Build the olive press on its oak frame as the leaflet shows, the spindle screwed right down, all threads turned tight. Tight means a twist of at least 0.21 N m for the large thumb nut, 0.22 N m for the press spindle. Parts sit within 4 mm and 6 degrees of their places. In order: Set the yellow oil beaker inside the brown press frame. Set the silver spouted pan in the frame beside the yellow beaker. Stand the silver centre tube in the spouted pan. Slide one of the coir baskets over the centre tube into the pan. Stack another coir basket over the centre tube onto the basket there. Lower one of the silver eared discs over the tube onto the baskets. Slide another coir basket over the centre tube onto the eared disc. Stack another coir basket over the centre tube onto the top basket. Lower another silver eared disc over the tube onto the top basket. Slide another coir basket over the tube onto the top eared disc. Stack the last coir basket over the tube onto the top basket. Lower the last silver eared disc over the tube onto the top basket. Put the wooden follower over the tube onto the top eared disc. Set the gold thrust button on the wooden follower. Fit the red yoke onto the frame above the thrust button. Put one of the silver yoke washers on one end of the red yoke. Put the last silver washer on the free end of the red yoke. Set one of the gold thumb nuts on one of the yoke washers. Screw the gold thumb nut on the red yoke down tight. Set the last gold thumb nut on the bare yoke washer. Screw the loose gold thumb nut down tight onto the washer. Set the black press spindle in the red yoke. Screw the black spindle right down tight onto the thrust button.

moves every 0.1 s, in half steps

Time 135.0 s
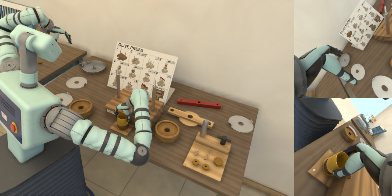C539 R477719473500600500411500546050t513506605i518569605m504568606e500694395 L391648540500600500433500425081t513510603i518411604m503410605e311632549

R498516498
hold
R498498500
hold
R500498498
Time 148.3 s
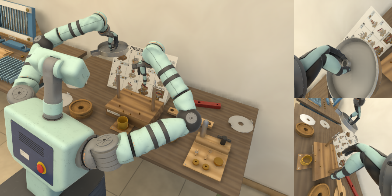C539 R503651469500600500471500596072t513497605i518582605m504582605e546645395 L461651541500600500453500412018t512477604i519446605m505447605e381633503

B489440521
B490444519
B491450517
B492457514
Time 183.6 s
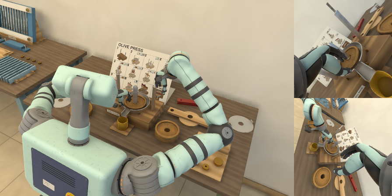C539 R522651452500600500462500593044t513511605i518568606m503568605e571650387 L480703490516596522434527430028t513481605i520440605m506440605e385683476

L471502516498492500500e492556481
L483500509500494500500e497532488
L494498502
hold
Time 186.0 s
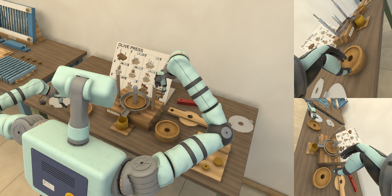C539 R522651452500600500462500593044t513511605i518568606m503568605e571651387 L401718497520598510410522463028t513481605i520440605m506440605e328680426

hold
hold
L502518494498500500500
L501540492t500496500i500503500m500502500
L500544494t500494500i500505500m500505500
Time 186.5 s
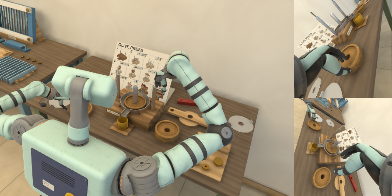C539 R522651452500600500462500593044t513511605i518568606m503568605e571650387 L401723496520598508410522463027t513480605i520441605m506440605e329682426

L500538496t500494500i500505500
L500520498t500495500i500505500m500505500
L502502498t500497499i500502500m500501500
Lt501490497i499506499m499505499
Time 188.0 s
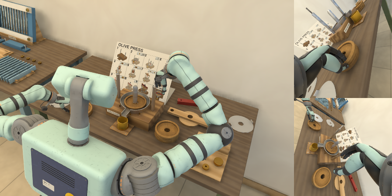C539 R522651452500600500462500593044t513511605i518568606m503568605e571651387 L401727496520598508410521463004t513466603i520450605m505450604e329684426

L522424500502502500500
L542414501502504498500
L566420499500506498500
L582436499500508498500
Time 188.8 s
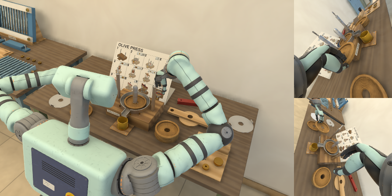C539 R522651452500600500462500593044t513511605i518568606m503568605e571650387 L431701495521598506407522472003t514466603i520450605m505450604e339659446

L582444471502504496500
L580438467
L578434474500496498500t501483492i498510497m500510496
L581432485500492498500
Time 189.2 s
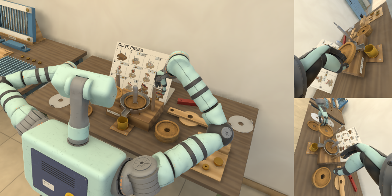C539 R522651452500600500462500593044t513511605i518568606m503568605e571650387 L448689489522597506407523472003t514466603i520450605m505450604e348660457

L586438501502492498500
L588446517502490498500
L591456529500490498500
L587472535500492498500
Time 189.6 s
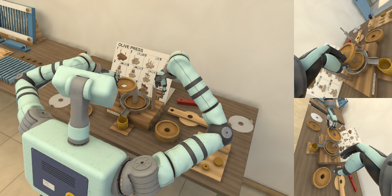C539 R522651452500600500462500593044t513511605i518568606m503568605e571650387 L467678493522597508409523465003t514466603i519450605m505450604e367664472

L571496532502494498500
L550514526502496498500
L525516514
L506510503
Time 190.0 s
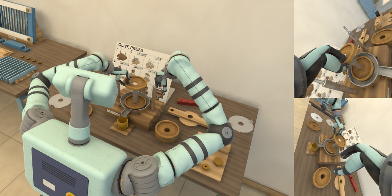C539 R522651452500600500462500593044t513511605i518568606m503568605e571650387 L479680498522597509410523463003t514466603i519450605m505450604e379667477

L498504498
L498500498
hold
hold
hold
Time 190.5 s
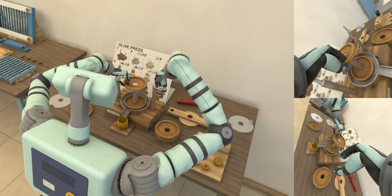C539 R522651452500600500462500593044t513511605i518568606m503568605e571650387 L479681499522597509410524463003t514466603i519450605m505450604e379668477

Lt500483492m500510495
hold
L500498494504500498500
L499500492506500496500
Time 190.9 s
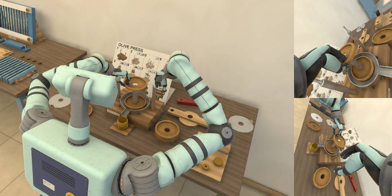C539 R522651452500600500462500593044t513511605i518568606m503568605e571650387 L479681498523597511411526463003t513466603i519450605m506450604e379668477

L499502492505500494500
L499504492505500494500
L501504492505500494500
L502506494503500494500
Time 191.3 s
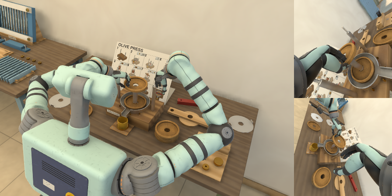C539 R522651452500600500462500593044t513511605i518568606m503568605e571650387 L479682497528595514412531464003t513466603i519450605m506450604e377670476

L500514496
L500526496
L500536498
L498546498
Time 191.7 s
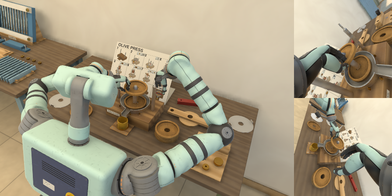C539 R522651452500600500462500593044t513511605i518568606m503568605e571650387 L479689497529595514412532464003t513466603i519450605m506450604e376674475

L500558498
L500568498
L500566498
L500558498
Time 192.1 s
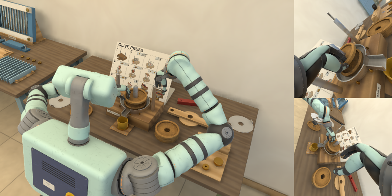C539 R522651452500600500462500593044t513511605i518568606m503568605e571650387 L479704497529595514412532464003t513466603i519450605m506450604e375683473

L498540498
L500526498
L500512498
hold
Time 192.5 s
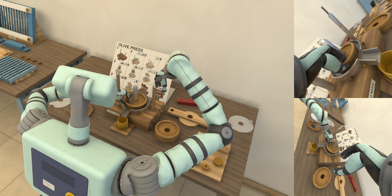C539 R522651452500600500462500593044t513511605i518568606m503568605e571650387 L479710497529595514412532464003t513466603i519450605m506450604e374687471

hold
L500498498t499487495i500507498m499508496
Lt500496499i500502500m500503499
Lt500501500i500499500m500499500
Lt500501500i499499500m500499500
Lt500502500i499498500m500498500
Lt500502500i500498500m500498500
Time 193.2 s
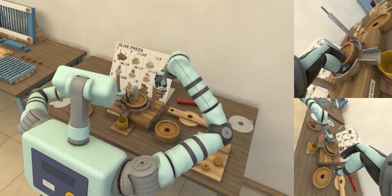C539 R522651452500600500462500593044t513511605i518568606m503568605e571650387 L479710497529595514412532464009t514469603i519447606m506447605e374687471

Lt500503500i500496500m500497500
Lt500503500
Lt500504501
Lt499505501i500500499
L500492496
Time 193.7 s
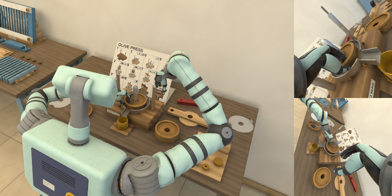C539 R522651452500600500462500593044t513511605i518568606m503568605e571650387 L479710497529595514412532464016t513474604i519444605m506445605e374687471

L500470496t500503501
L497446492500502504500t500502500i501500500m499499500
L495438464495508512500t500502500
L493442434490514523500
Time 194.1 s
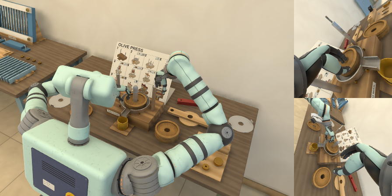C539 R522651452500600500462500593044t513511605i518568606m503568605e571650387 L478699492523597511409526467019t513476604i520445605m505444605e375680473

L502460422488516529500
L510482421489518531500
L505504437490516527500
L496518456492510521500
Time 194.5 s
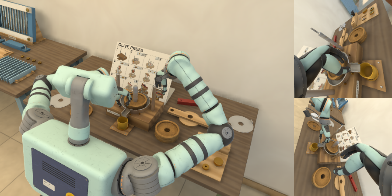C539 R522651452500600500462500593044t513511605i518568606m503568605e571650387 L478698477503600502403504477020t513477604i520445605m505444605e382670477

L494518476495506512500
L495510490
L498504498
hold
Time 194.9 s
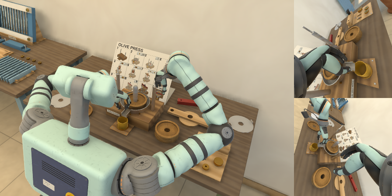C539 R522651452500600500462500593044t513511605i518568606m503568605e571650387 L478701475500600501402500479020t513477604i520445605m505444605e383671478

L500498498
hold
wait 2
B501495500
B504487500
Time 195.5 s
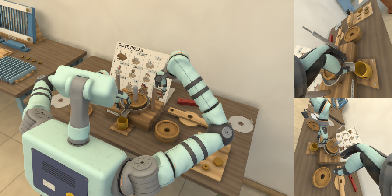C539 R522651452501600500462500593044t513511605i518568606m503568605e572650387 L478701475500600501402500479020t513477604i520445605m505444605e384671477

B507478500
B510469500
B512461500
B515454500
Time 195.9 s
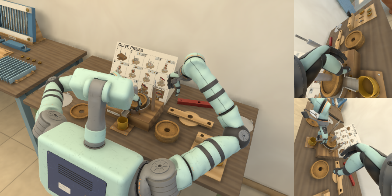C539 R538651449500600500462500593044t513511605i518568606m503568605e585651384 L494701472500600501402500479020t513477604i520445605m505444605e397671475

B517448500
B518443500
B519439500
B520436499
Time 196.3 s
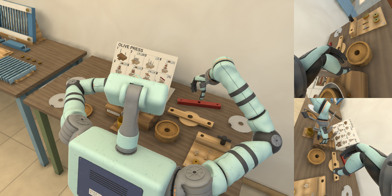C539 R565651444500600500462500593044t513511605i518568606m503568605e610650380 L520701468500600501402500479020t513477604i520445605m505444605e422671470

B520435499
B520435500
B520436500
B519439500
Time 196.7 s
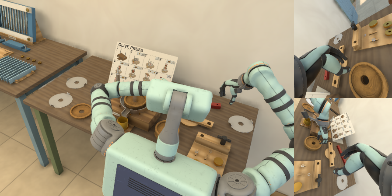C539 R595651439500600500462500593044t513511605i518568606m503568605e640650374 L550701462500600501402500479020t513477604i520445605m505444605e452671465

B517444500
B516450500
B514456499
B512463499
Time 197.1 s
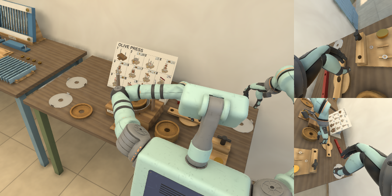C539 R617651434500600500462500593044t513511605i518568606m503568605e663650370 L573701458499600501402500479020t513477604i520445605m505444605e475671461

B509471500
B506480500
B503489500
hold
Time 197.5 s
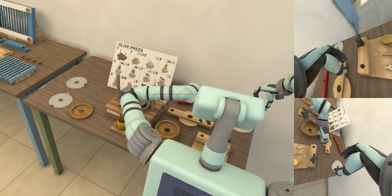C539 R625651433500600500462500593044t513511605i518568606m503568605e673650368 L581701456499600501402500479020t513477604i520445605m505444605e485671459

hold
hold
hold
hold
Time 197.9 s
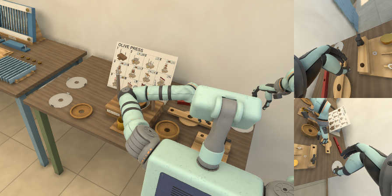C539 R624651433500600500462500593044t513511605i518568606m503568605e673650368 L580701457500600501402500479020t513477604i520445605m505444605e485671459

hold
hold
hold
hold
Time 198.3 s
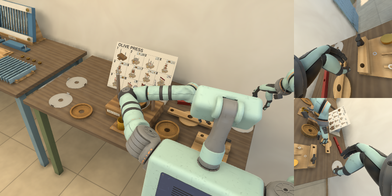C539 R624651433500600500462500593044t513511605i518568606m503568605e673650368 L580701457500600501402500479020t513477604i520445605m505444605e485671459

Lt500503501i500496501m500502499
Lt500512502i498485502m499512490
Lt500524501i498474501m499520474
Lt500528499i495474499m500515468
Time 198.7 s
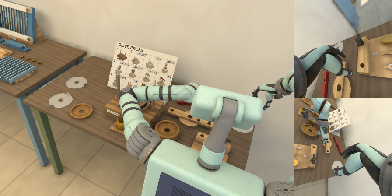C539 R624651433500600500462500593044t513511605i518568606m503568605e673650368 L580701457500600501402500479038t512493606i519425607m504461587e485671459

Lt500522497i495481497m501506473
Li495491497m501502485
Lm501502493
Lm500500495
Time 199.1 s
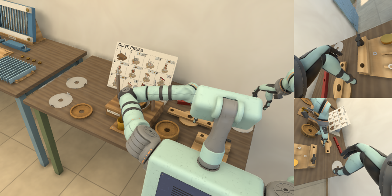C539 R624651433500600500462500593044t513511605i518568606m503568605e673650368 L580701457500600501402500479058t513510603i513414605m505465566e485671459

hold
Lt500501500
Rt500499500i499501500m500498500
Rt500493501i498508501m500487494
Rt500486500i497515500m501476481
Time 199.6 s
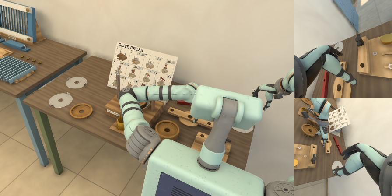C539 R624651433500600500462500593047t513507605i517573606m503559602e673650368 L580701457500600501402500479059t512511603i513414605m505463563e485671459

Rt500482499i496518498m501473466
Rt500485498m501482466
Ri498507498m500493480
Rt500496499m501498493
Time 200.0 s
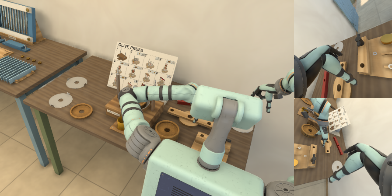C539 R624651433500600500462500593059t513491604i513589604m504537566e673650368 L580701457500600501402500479059t512511603i513414605m505463563e485671459

Rm501500496
Lt500499500i499501500
R495480490 L510490505504498502500t500494501i499507500
R490458479 L527482514510496505500t500489501i500511500
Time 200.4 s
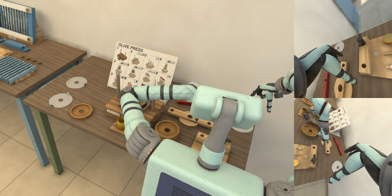C539 R623648432500600500463500593061t512490603i513589604m505537563e673649367 L581700458499600503402499478053t513507604i512420606m505463563e486670459

R478460452 L546496526517492509500t500485501
R464478423 L563522537521488510500t500487500i500509499
R466504425 L570544542523486512500t500488500i500511500
R475526444 L568554545525486512500t500488500i500512500
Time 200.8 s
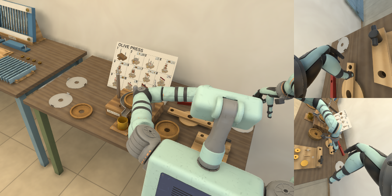C539 R617647418501600501463499593061t513490603i513589604m505537563e674643361 L595706467489598517405495469030t513491604i513433605m505463563e502671461

R485528469e509518489 L564558545527490514500t500489500i500512500
R493516489e502518504 L562558543527492516500t500490500i500505500
R496506498498500500500e502512504 L570540540527498516500t500491500i500505500
R498502498 L581520535527506514500t500499500i500504500
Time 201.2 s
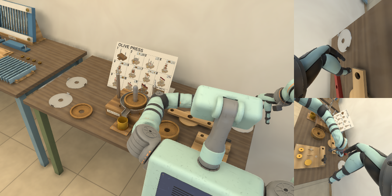C539 R616650416500600500463500593061t513490603i513589604m505537563e676645359 L610716477477591535407490464014t513479605i513441605m505463563e522675459

L589508531527510514500t500501500i500501500
L590508527525510514500t500499500i500501500
L576518522523508510500t501489498i501510498m500500498
L555530516519506508500t500497500i500502500m500500499
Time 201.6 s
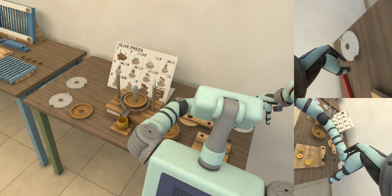C539 R616651416500600500463500593061t513490603i513589604m505537563e676645359 L628720483471581551406486468007t513475604i513447605m505463562e543675450

L531526508512504505500t501493499i501506499
L510514501508502501500t499503501i499496501m500500501
L498506500t500502500
hold
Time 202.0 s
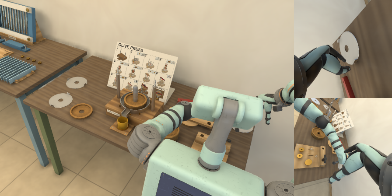C539 R616651416500600500463500593061t513490603i513589604m505537563e676645359 L631723484470578555406486468009t513476604i513445605m505463562e549677445

hold
L498498498
hold
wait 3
R496496500 L496496498
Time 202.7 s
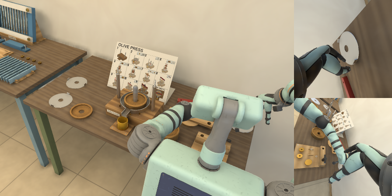C539 R616651416500600500463500593061t513490603i513589604m505537563e676645359 L631723484470578555406486468010t513477604i513445606m505463562e549677445

R494496500 L494496498
hold
hold
hold
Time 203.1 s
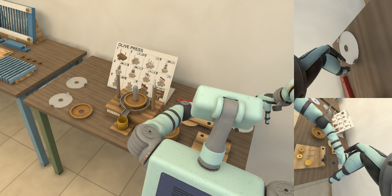C539 R615650416500600500463500593061t513490603i513589604m505537563e676645359 L630723484470578555406486468010t513477604i513445606m505463562e548677446

L494514500
L494532500502500500500t500498501i500503500
L496534500t500497500i501505499
L496530498t501489497i502513496m500500498
